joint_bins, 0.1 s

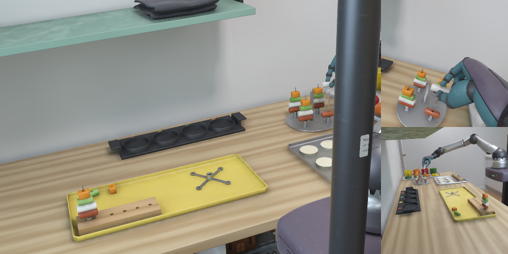R joints 72 65 61 70 5 29 -44, 669 -305 972, 37 37 -85, 93 -12 35, 3, tips 16 34 124, 16 59 125, 6 44 68, -10 41 60, -22 40 55. Torso joints 637. Base. Camera -553 526 1498, 87 -26 -41, -32 -94 -9

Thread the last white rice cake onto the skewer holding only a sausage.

130 132 131 131 128 124 123 0 128 128 128 128 128 128 128 128 128 128 128 128 128 128 128 128 128 128 128
